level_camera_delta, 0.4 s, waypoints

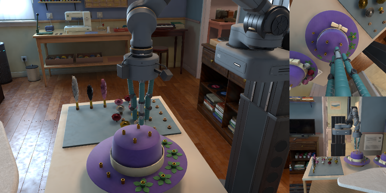R -11 368 666, -1 100 -1, -7 1 100, 29. Camera 1336, 0 41 91, 100 0 0

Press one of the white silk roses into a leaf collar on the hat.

R494523661501489499522
